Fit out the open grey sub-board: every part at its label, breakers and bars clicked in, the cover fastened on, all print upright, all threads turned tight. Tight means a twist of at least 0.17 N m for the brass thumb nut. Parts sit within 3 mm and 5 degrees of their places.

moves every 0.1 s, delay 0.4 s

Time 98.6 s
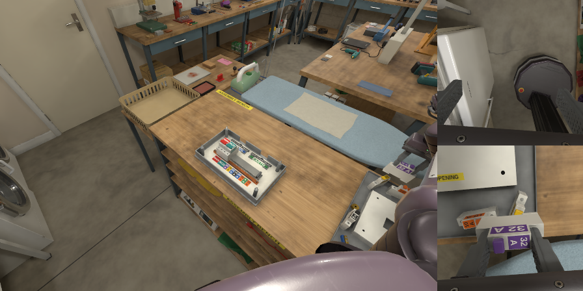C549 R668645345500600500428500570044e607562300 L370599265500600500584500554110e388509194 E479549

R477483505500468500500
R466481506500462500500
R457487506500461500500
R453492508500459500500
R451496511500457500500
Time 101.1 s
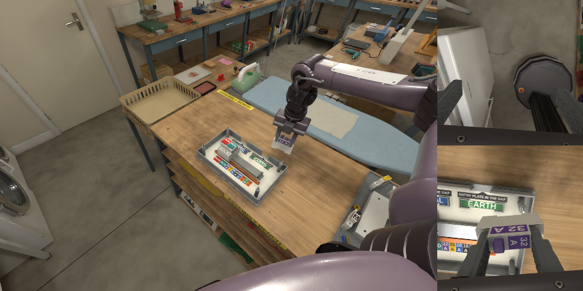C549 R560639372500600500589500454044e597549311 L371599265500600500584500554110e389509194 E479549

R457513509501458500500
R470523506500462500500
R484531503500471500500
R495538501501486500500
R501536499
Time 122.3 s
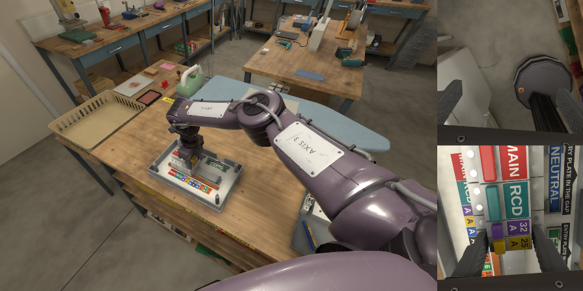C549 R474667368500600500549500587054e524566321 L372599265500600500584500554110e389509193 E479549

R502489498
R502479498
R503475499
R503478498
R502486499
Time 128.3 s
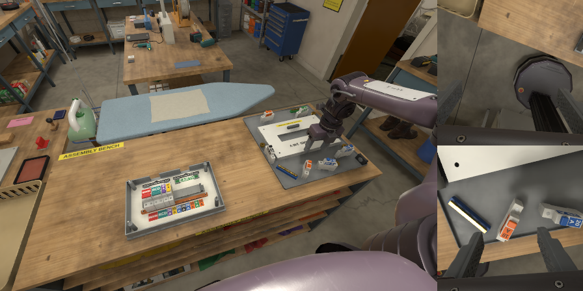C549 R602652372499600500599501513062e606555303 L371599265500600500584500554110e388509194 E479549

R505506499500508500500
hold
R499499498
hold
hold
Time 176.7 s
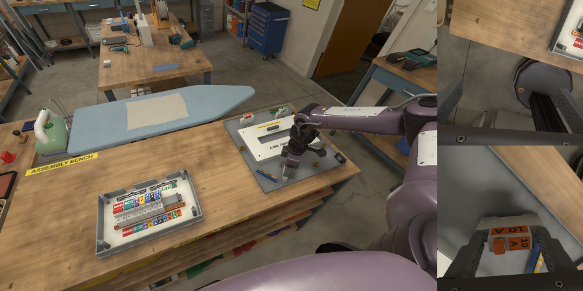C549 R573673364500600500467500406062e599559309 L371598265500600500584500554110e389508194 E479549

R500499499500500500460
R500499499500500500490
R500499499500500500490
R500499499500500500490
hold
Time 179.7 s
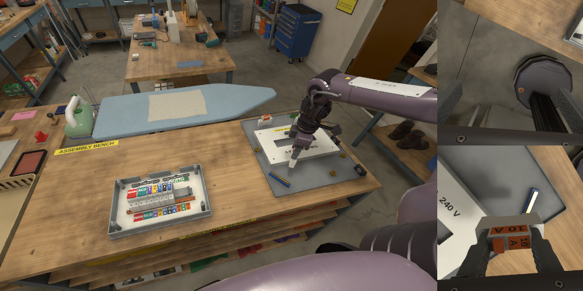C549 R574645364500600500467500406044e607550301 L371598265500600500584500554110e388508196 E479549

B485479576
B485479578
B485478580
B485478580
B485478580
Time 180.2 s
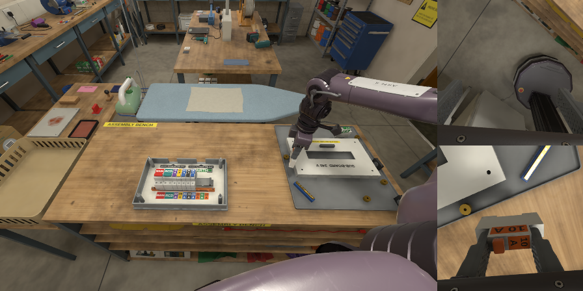C549 R574645364500600500467500406044e607550300 L371598265500600500584500554110e387508198 E479549

B485479579
B485479576
B486480573
B487481569
B487483564
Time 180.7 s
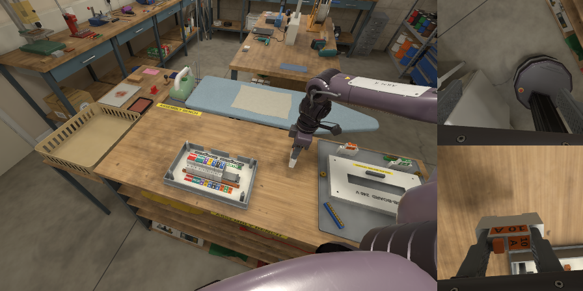C549 R573645364500600500467500406044e607550300 L371598265500600500584500554110e387508198 E479549

B488484558
B490486552
B491488545
B493490537
B494492529
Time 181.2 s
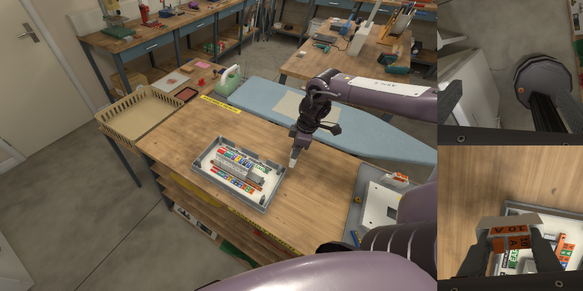C549 R573646364500600500467500406044e607550301 L371598265500600500584500554110e387508197 E479549

B496495521
B497497513
hold
hold
hold
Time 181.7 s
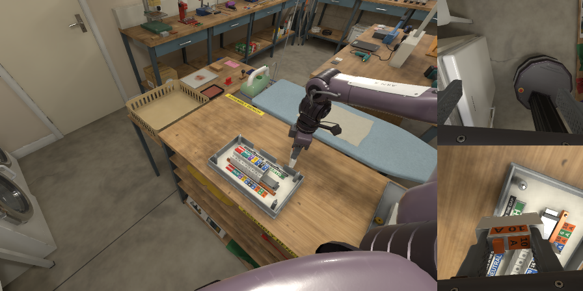C549 R573646364500600500467500406044e606550302 L371598265500600500584500554110e388508195 E479549

hold
hold
R500498498500497500500
R497493496500480500500
R494489494500462500500
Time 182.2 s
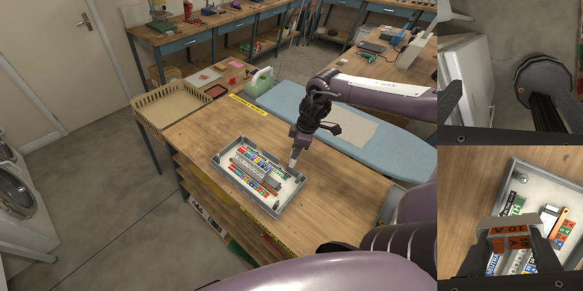C549 R573646364500600500467500406044e606550303 L371598265500600500584500554110e389508194 E479549

R491490493500455500500
R488492491500454500500
R487495491500453500500e498495502
R487497490500453500500e496492503
R486498490500453501500
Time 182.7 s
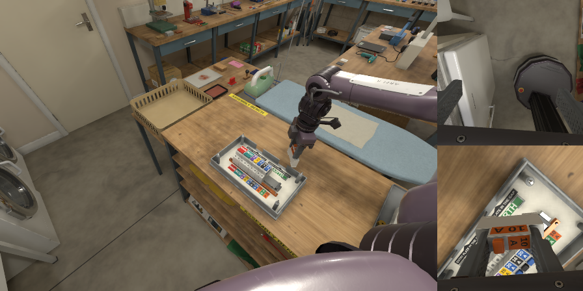C549 R572643362500600500506500400044e606549302 L371598265500600500584500554110e389508194 E479549

R487498490500454501500
R487499490500454500500
R487501490500453500500
R487503490500453500500
R488504491500453500500e495495505
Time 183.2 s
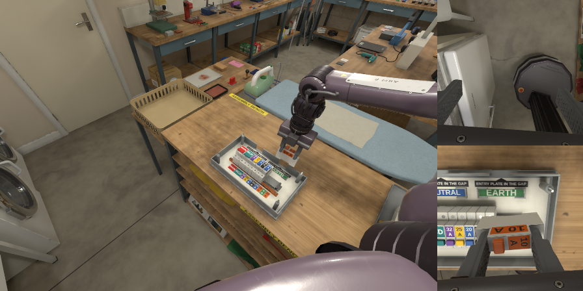C549 R564641358500600500582500442044e606546302 L371598265500600500584500554110e389508194 E479549

R490506492500453501500e495500505
R492509494500456501500
R495514495501465500500
R498518497501475500500e496509505
R500527498500488500500e496515506
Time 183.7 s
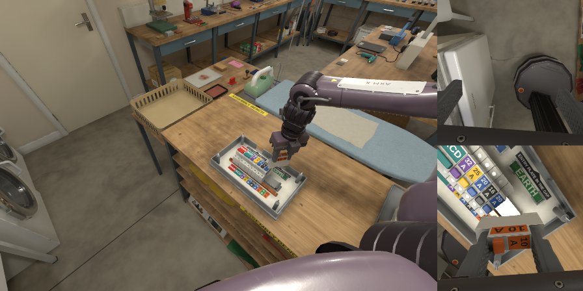C549 R557643353500600500596500528044e605546304 L371598265500600500584500554110e389508194 E479549

R501534499500497501500e494517507
R500530500e494513507
R500520499e493510505
R500509499e496504503
hold
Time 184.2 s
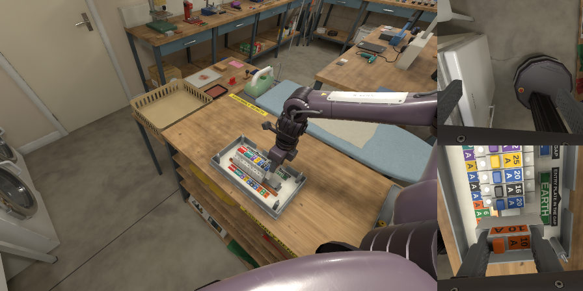C549 R555655352500600500572500570044e603550306 L371598265500600500584500554110e389508194 E479549

hold
hold
hold
hold
hold
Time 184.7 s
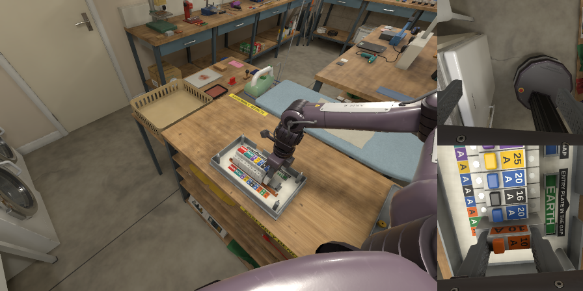C549 R555662352499600500572500570044e601554308 L371598265500600500584500554110e389508194 E479549

hold
R501499499500499499500
hold
R500499499500500500500
hold
R499502501
R497507503
R496509504
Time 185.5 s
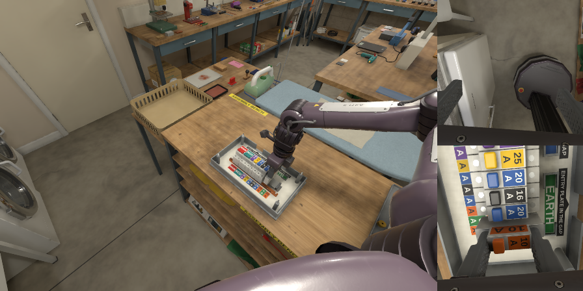C549 R555662352500600500571500570044e601554308 L371598265500600500584500554110e389508194 E479549

R498508501
R499505499
R499502498
R499500498
R499500498
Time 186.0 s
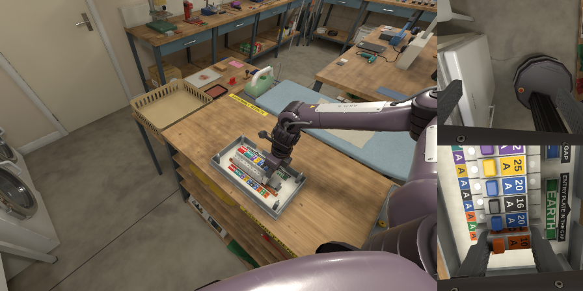C549 R554665354500600500571500570044e599555310 L371598265500600500584500554110e389508194 E479549

R499501498
R500502499500501501500
R501503499
R500502499
hold
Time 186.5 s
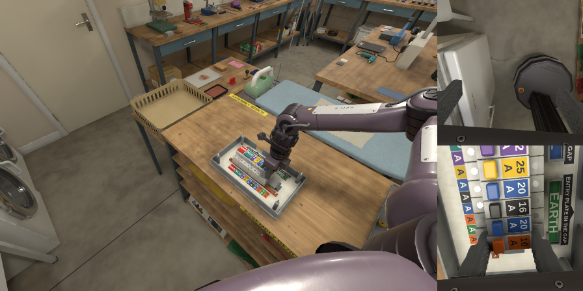C549 R554667353500600500571500570044e598556310 L371598265500600500584500554110e389508194 E479549

hold
R500505499
R500510499
R500512499
R500514499
R500515499
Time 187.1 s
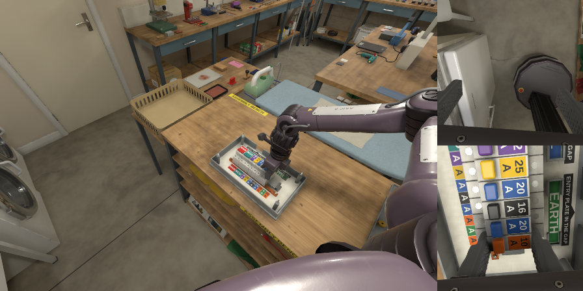C549 R554668353500600500572500570044e598556310 L371598265500600500584500554110e389508194 E479549

R500514499
R500508499
R500502499
R500499499
R500497499
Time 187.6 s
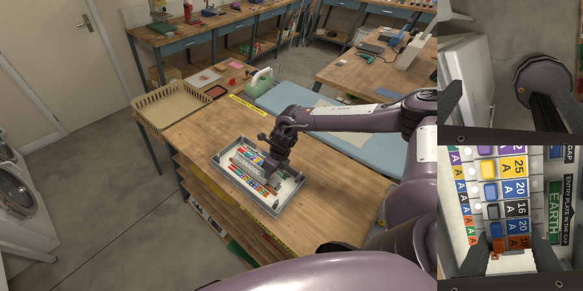C549 R554668355500600500572500570044e597557313 L371599266500600500584500554110e389509197 E479549

R499496499
hold
R499496499
hold
R499496499500500500510
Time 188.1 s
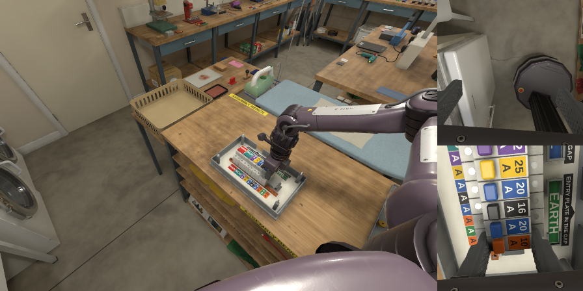C549 R554668353500600500572500570044e598556310 L371598265500600500584500554110e389508194 E479549

hold
hold
hold
hold
hold
hold
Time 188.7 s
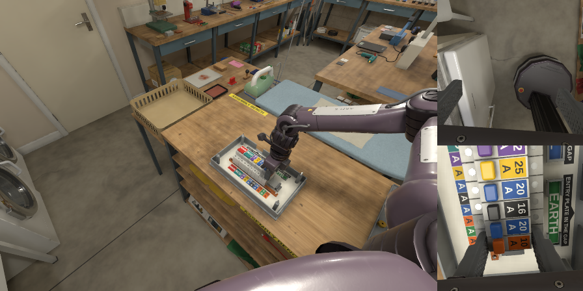C549 R553667353500600500572500570054e598556310 L371598265500600500584500554110e389508193 E479549

hold
hold
R501500498
hold
hold
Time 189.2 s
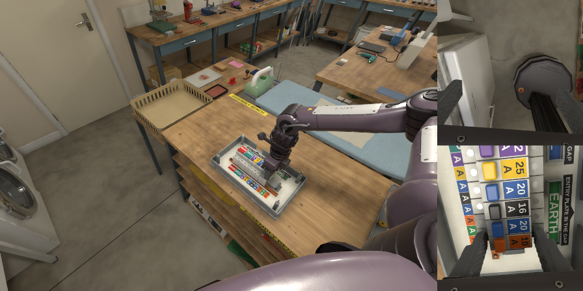C549 R554667353500600500572500570054e598556310 L371598265500600500584500554110e389508194 E479549

R501500499
hold
R501498499
R500489499
R500479499
R500476499
R501478499
R501486499
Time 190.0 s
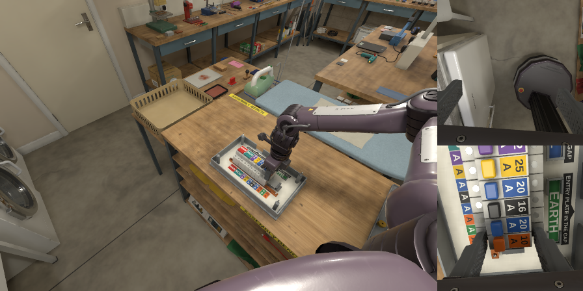C549 R554667353500600500572500569054e599556310 L371598265500600500584500554110e389508194 E479549

R500495499
hold
R500500499
hold
B496498499
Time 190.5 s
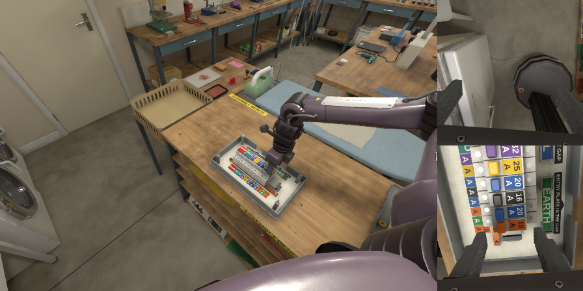C549 R554657353500600500572500569054e602553308 L371598265500600500584500554110e389508194 E479549

B490494498
B482489497
B475485496
B469481495
B463477494
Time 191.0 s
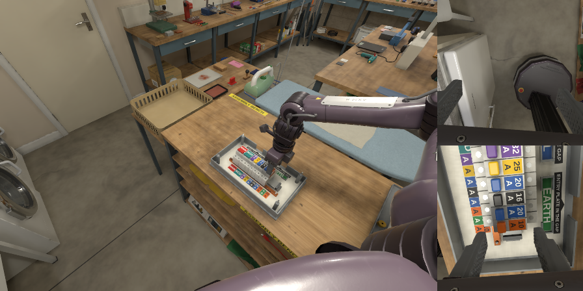C549 R554657353500600500572500570054e602553307 L372598265500600500584500554110e389508193 E479549

B457473494
B453471493
B449469492
B446467491
B444466491
